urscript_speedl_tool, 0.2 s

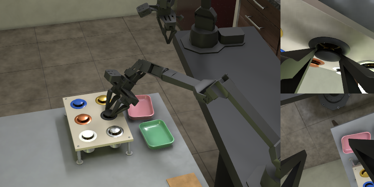R 109 875 1600, -1 100 1, 18 1 -98, 66. L -98 1038 1340, -58 74 -33, 50 0 -87, 37. Camera 1131, 1 58 81, 100 -1 0

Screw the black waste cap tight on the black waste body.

speedl(in_tool([0.000, 0.000, 0.000, 0.00, 0.00, 0.00]), a=5) # right
rq_move(0) # right
speedl(in_tool([-0.005, 0.001, 0.002, 0.33, 0.67, 0.57]), a=5) # left
rq_move(151) # left
